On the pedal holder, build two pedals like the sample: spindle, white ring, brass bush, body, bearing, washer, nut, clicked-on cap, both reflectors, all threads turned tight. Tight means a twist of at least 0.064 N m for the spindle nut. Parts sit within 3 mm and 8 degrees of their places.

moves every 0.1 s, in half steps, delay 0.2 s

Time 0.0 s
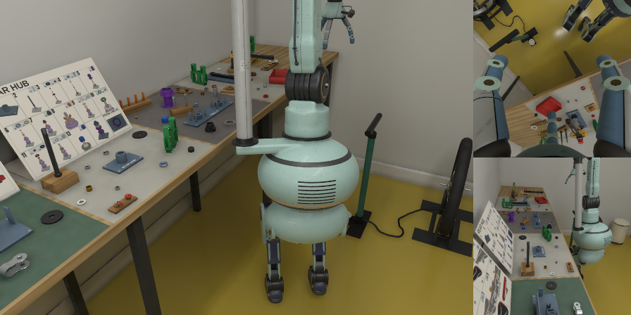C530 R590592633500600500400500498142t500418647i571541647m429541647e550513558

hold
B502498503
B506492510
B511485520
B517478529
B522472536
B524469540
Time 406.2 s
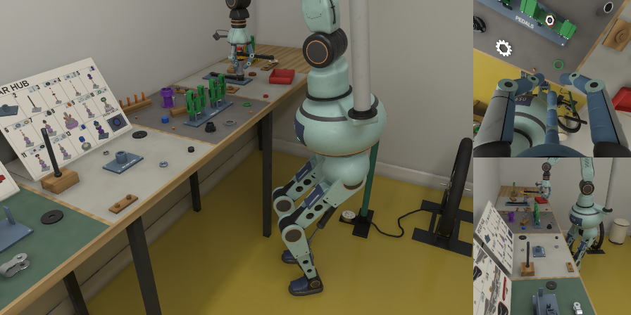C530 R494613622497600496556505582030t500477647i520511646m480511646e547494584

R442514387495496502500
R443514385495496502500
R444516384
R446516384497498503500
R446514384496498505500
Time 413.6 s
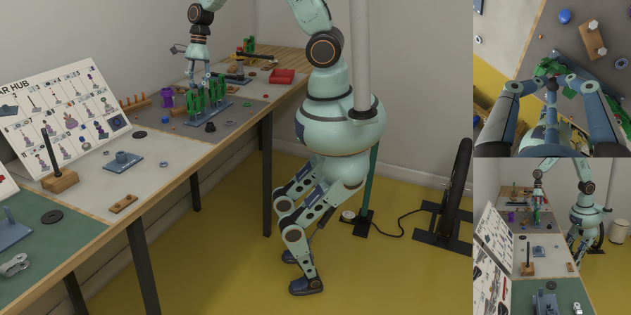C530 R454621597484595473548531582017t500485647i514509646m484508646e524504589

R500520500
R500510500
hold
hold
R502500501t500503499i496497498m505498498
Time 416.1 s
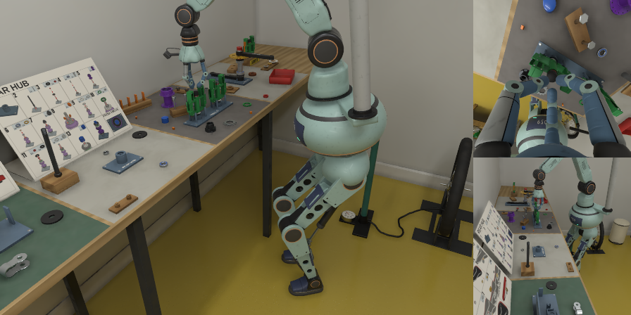C530 R454619596500600500550501586013t500487647i513507647m487508647e523504583

Rt500505500i495497500m504497500
Rt500505500i495497500m504497500
Rt500505500i495497500m505498500
Rm505497500
R500502500t500503498i495497497m504498498
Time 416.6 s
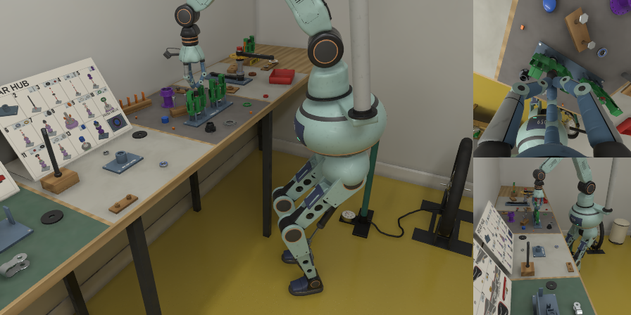C530 R454619596500600500550501586001t500493647i507504648m492505647e523504583

R500510500t500506497i492495495m506496496
R500518500i493495496m506496496
R500518500
R500516500
R500514500i493495496
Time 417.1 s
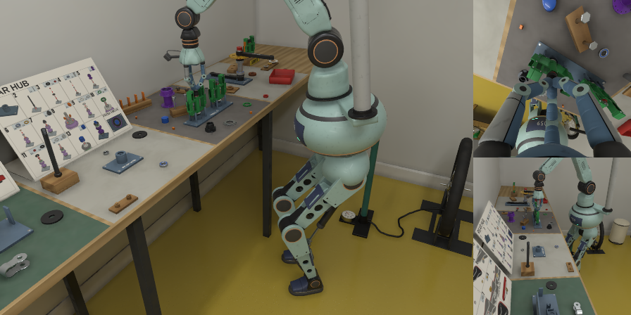C530 R454621596500600500550501586000t500494647i506504648m493504647e521505584

R503516499i494496497
R501522498t500508496i490494494m509495495
R501526498
R503530499i491494495
R503534499
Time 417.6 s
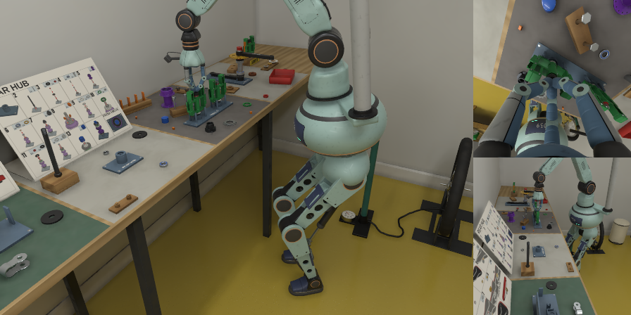C530 R454622597499600500550501586000t500494647i505504647m493504647e521506584

hold
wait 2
R503518499
R503502499
R503486499
R504472502
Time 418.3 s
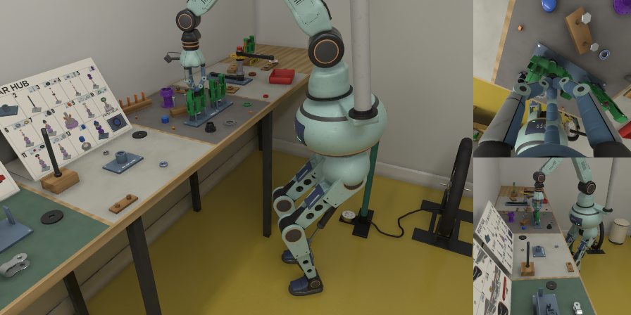C530 R454622597499600500550501586000t500494647i505504647m493504647e521505584

R508458512t500501498i496497497m503498497
R518452528500502500500t500491499i506503498m494503499
R537454554499506502500t500484500i513507499m488507500
R554460578499508502500i513507500m488507500
R565474594499510502500t500491500
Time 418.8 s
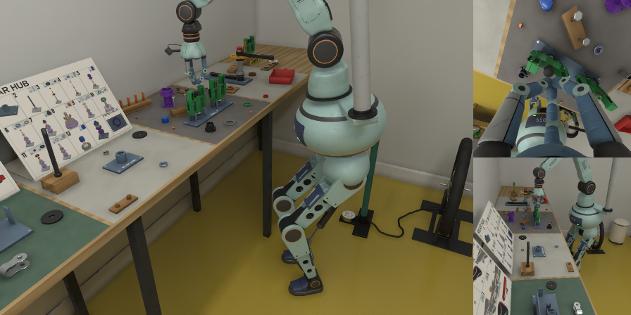C530 R457613601499600499551501586004t500489646i507505646m491505646e529501584

R566486599499510502500
R566494599500510500500i502501500
R566496599500510500500
R568496600499510502500
R570496601499510502500
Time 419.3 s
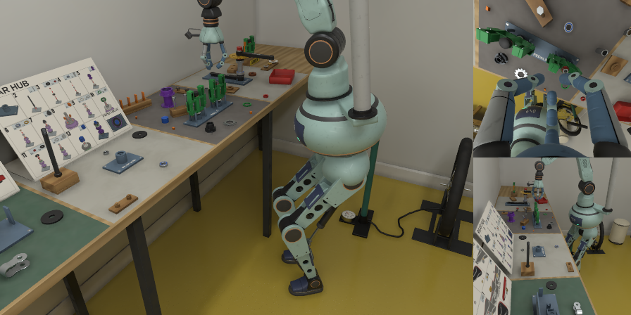C530 R475608626497600498559503581029t500477646i519511647m480511646e538497589

R568496600500510500500
R566496601500510500500
R567496602500510500500
R568496600500510500500
R568496600499510502500
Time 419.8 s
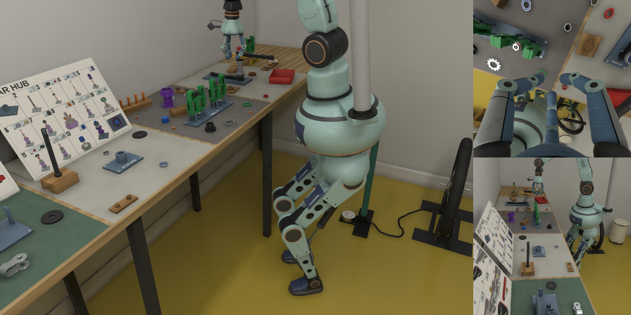C530 R494606653494600497566506575029t500477646i519511647m480511646e541498598

R568498600499510502500
R567496602500510500500
R567496602500510500500
R568498600499510502500
R568500600499510502500
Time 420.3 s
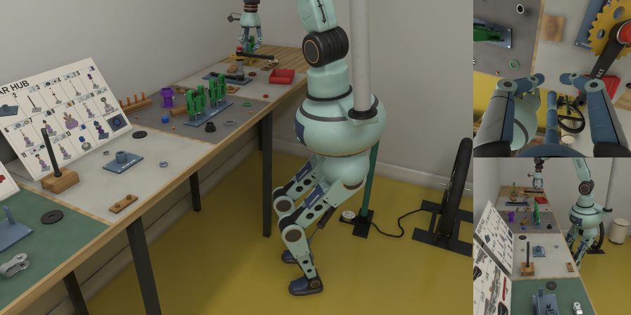C530 R512605680492600496573509568029t500477646i520511647m480511646e543502614

R567504602498510499500
R566512599498510499500
R565526596499510502500
R564538596499510502500
R563544593500510500500
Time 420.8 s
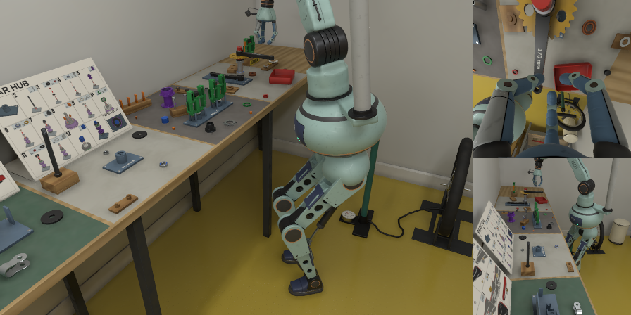C530 R531606707490599494579511561029t500477646i520511647m480511646e549512635

R561548592500510500500
R560550590499508502500
R559556587499508502500
R553566580500508500500
R546572568502508501500
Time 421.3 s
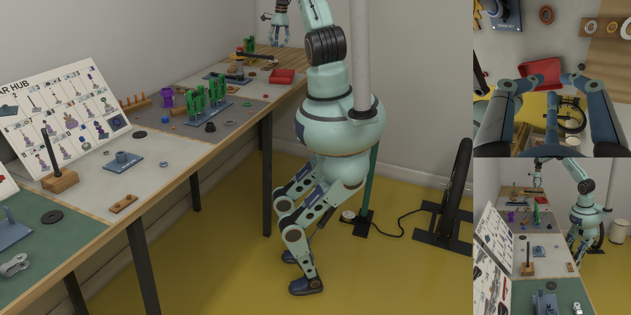C530 R548619732488599493583514553029t500477646i520511647m480511646e558534656

R528566544502504501500
R514556522
R503532508
R499510502
hold
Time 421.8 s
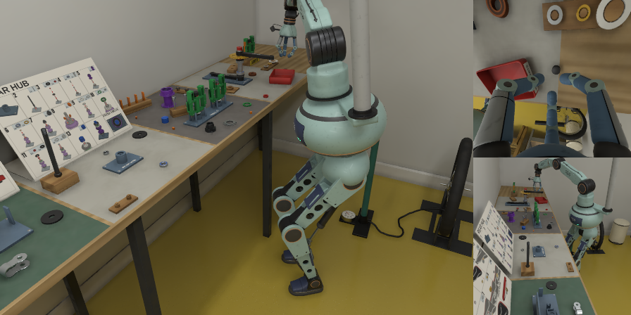C530 R557635745488599493586515550029t500477646i520511647m480511646e564551666

hold
R499526497500502500500
R500550496
R500564496
R501562498
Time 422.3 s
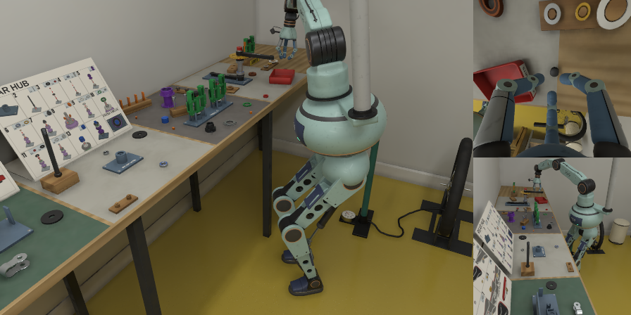C530 R557639745488599493586514549029t500477646i520511647m480511646e563553667

R501552498
R500536500
R500520500
hold
Rt500504501i497499501m503499501
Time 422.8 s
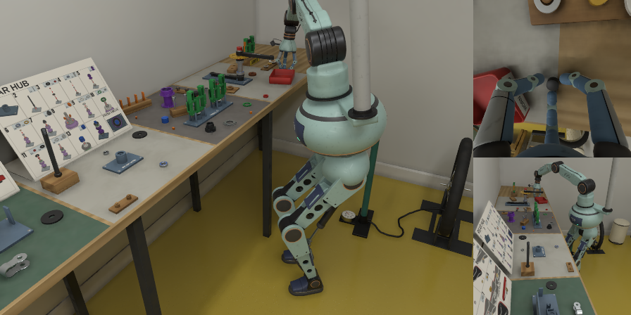C530 R557652745488599493586514549029t500477646i519511646m480511646e563558668

Rt500504500
Rt500505500i497498501
Rt500506500i496498500m504499500
Ri496498500m504498500
Rt500503500i496498500m502500500
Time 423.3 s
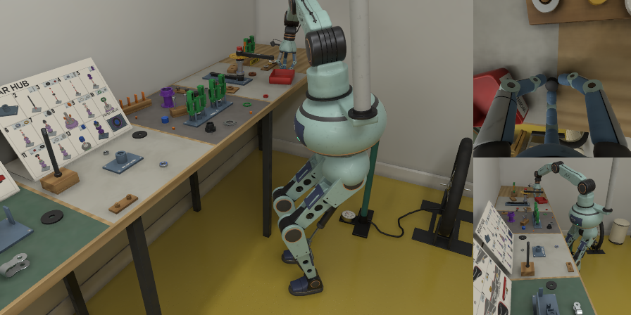C530 R557652745488599494586514549022t500482647i517509647m482509646e563558668

Rt500502499i498499499m502499499
Rt500506497i494497497m507497497
Rt500507496i492496496m509495496
Rm508496496
hold
Rm508496497
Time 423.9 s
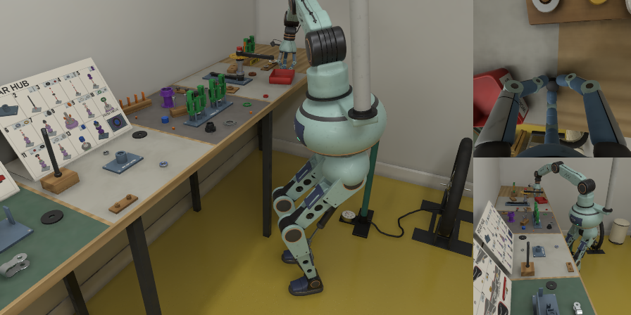C530 R557652745488599494586514549017t500485646i514508646m484509646e563558668

hold
hold
R498500499
R498494499
R500472500
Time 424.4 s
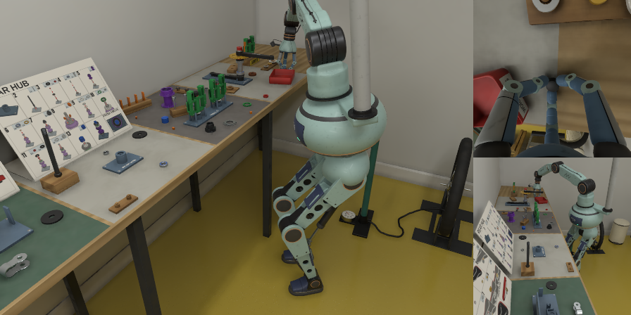C530 R557652745488599493586514549017t500485646i514508646m484509646e563558668

R500444500
R500416500
R497396497
R484392477500496500500
R467402452497492501500
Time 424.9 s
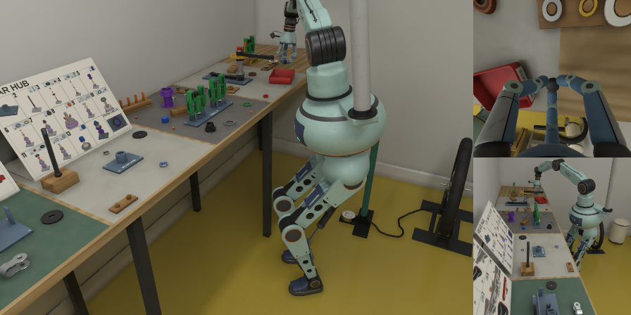C530 R557635744487599494586514549017t500485646i514508646m484509646e563549665

R452418432497490501500
R442434420497490503500
R436446411495488502500
R435454408495488502500t500505498m508494496
R433456407495488502500
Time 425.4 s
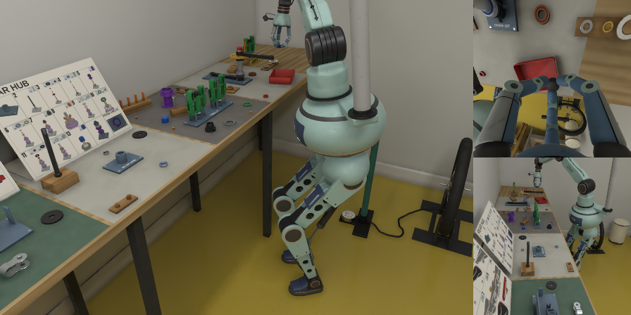C530 R544614726487599491581516556017t500485646i514508646m484509646e555525650

R433456407495488502500
R433464407495488502500
R430472404495488502500
R428484403496486505500
R429496401496486505500
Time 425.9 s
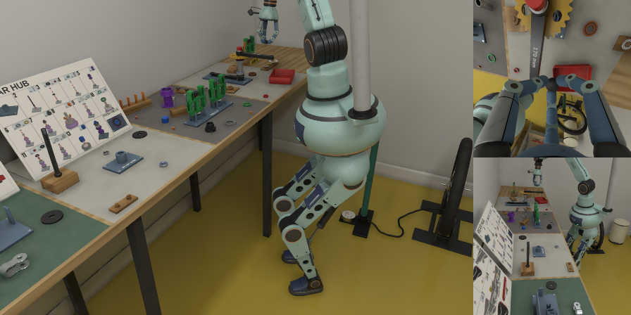C530 R525604700487598486574519565017t500485646i514508646m484508646e547509630

R429504401494488504500
R427506400494488504500
R427506400496486505500
R429508401497486503500
R429514401496488505500
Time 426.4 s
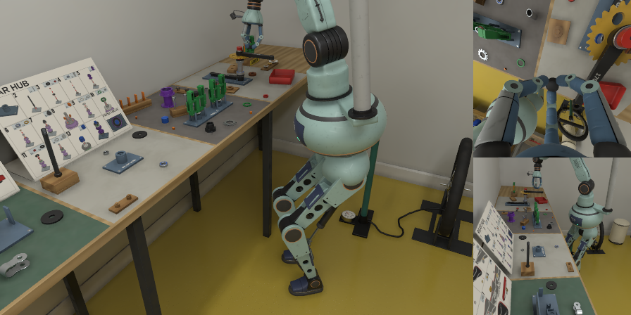C530 R506604673485597481564524573017t500485646i514508646m484508646e542502614

R428518403496488505500
R432524404496488505500
R432526404496488505500
R433528407496488505500
R435526412496488505500
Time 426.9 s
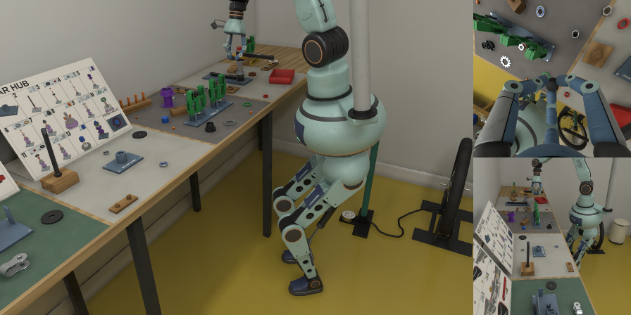C530 R486610647485596477555528579017t500485646i514508646m484508646e537500603

R448522427496490505500
R463516447498494504500
R480510473
hold
R500500500
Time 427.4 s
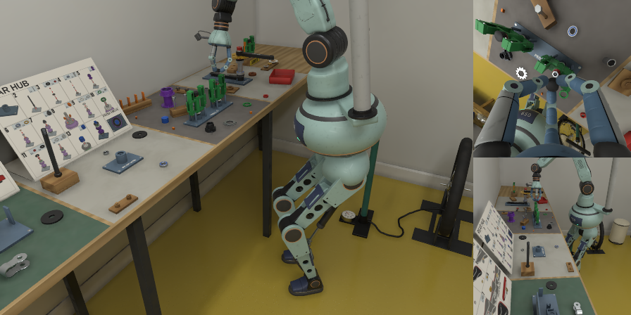C530 R474615629484595474548530582017t500485646i514508646m484508646e532501599

hold
R500502500i494496497m509496496
R500518500
R499534502
R497538501499498502500
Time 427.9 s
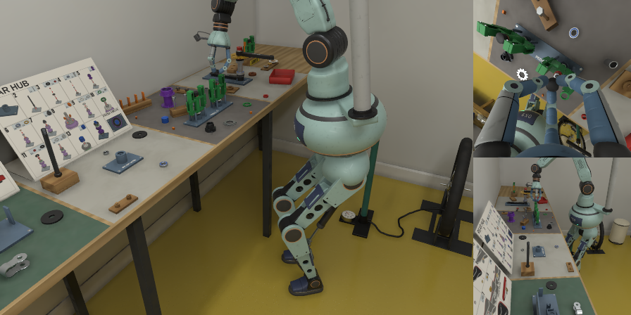C530 R474617629484595474548531582017t500485646i514508646m484509646e532502599

R498534499
R500528500500500500500
R502520501
R500510500
R500504500
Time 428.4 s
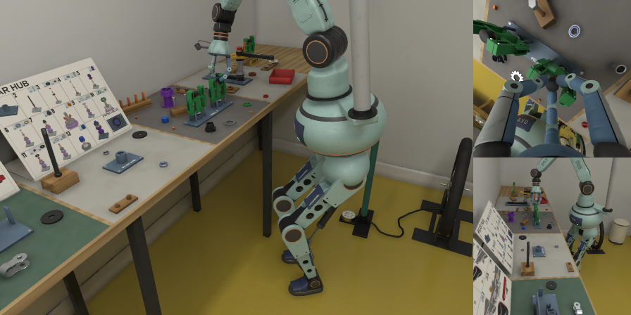C530 R474625629484595473548531582017t500485646i514508646m484509646e528505603

hold
hold
R499500502t500504498i495497498m506496497
R501500503t500501499i498499499m502499499
R501500503t500499500i501501500m499501500
R499498502t500497500i503502500m497502500
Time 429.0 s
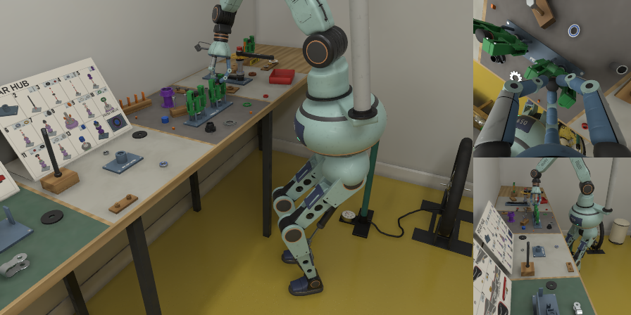C530 R474625630484595473548531582018t500484646i515508646m484509646e527505603

R500490500t500498500
R500480500503500499500i501501500m499501500
R499480497510500493500m501499500
R498486495518500489500t500499500
R498488495524500487500
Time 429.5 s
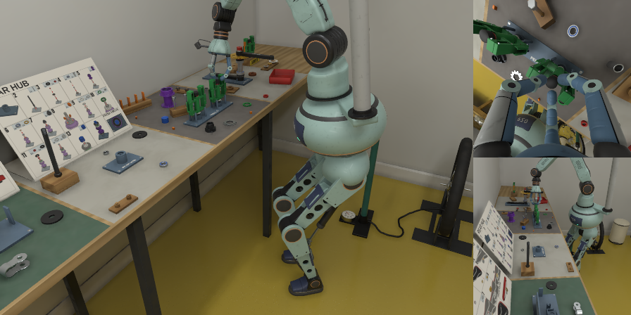C530 R474622630486596476548528583023t500482646i517509646m482510646e529504601

R498486495525500485500m501500500
R498486495525500485500t500499500
R498488495524500487500i501500500m500501500
R499494497514500493500t500499500i501501500
hold
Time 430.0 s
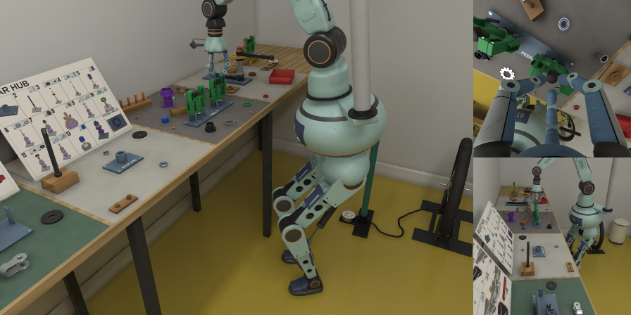C530 R474619629498600498550503586023t500480646i517509646m483510646e530501593

hold
Rt500505500i497498500m503498500
hold
Rt500505500i497498500m503498500
Rt500505500i496498500m504498500
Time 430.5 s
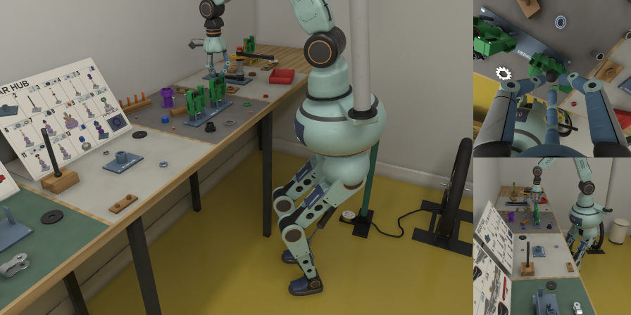C530 R474619629499600500550501586019t500483647i516509646m485509646e530501593

Rt500505500
Rt500505500i496498500m504498500
Rt500505500i496498500m504498500
Rt500505500i496498500m504498500
Rt500505500i496498500m504498500
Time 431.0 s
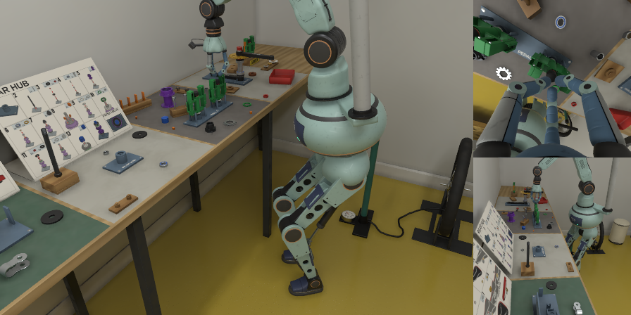C530 R474619629499600500550501586007t500490647i511506646m489506646e530501593

Rt500504500i496498500m504497500
Ri496498500m504497500
R500508500i495497500m505497500
R500518500t500504498i496497498m504497498
R500520500t500506497i494496496m506496496
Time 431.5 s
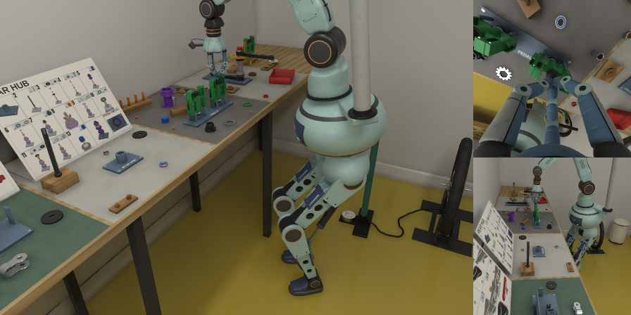C530 R474619629499600500550501586000t500494648i508505648m493505648e530501593

R500516500i495497496
R500514500i494497497
R500516500t500511494i487492492m513492492
R500520500t500524484i471483476m528483476
R500526500t500530478i466479467m534479467
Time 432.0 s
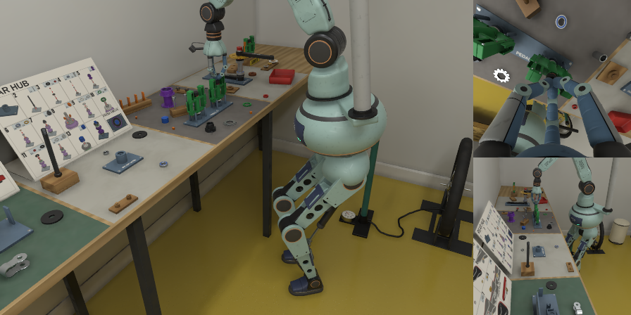C530 R474622629499600500550501586000t500495647i507505647m494505647e528502594

R500528500t500526482i470482473m530481473
R503532499t500522487i475484480m525484480
Rt500518490i479486485m520486485
Rt500514493i484489489m516489490
Rt500509496i489492493m510492494
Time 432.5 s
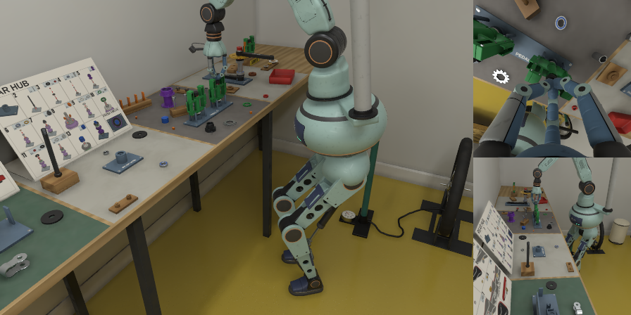C530 R473623629498600500550501586000t500497646i506505646m495505646e528502594

Rt500506498i493494496m507494497
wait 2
R502516501
R502500501
R502486501t500506497i491493495m508493496
R501474498t500507496i490493494m509493494
R501470498t500502497i495496496m504496496
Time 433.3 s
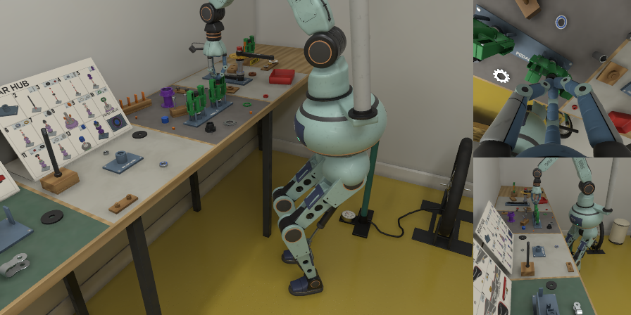C530 R473622629499600500550501586000t500495647i507505647m494505647e529502594

R500478500t500493498i503501498m496501498
R499488502t500487500i509504500m490504500
Rt500488500i509505500
hold
hold
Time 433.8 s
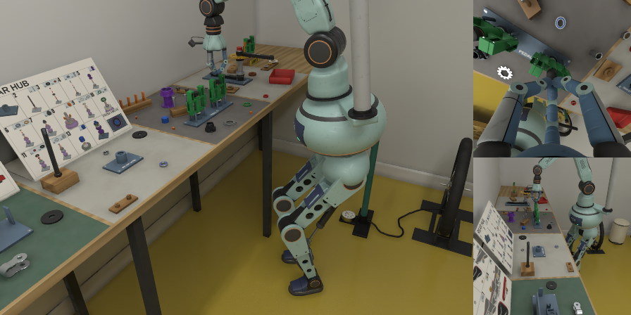C530 R474617629499600500550501586011t500486646i511507646m489507646e531500592

Rm498501500 B501501500
B504503500
B510508500
B518514500
B526520501
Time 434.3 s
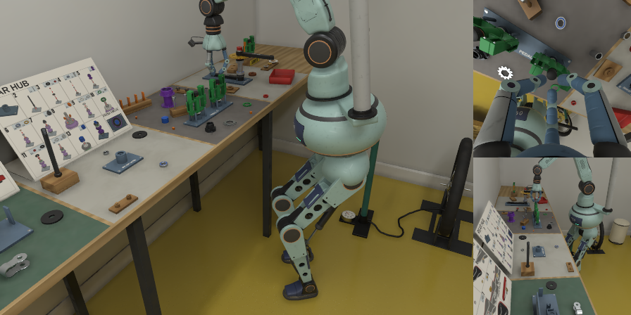C530 R473617628499600500550501586022t500481646i516509646m484509647e530500591

B532525501
B537529501
B541531501
B544534501
B546535501
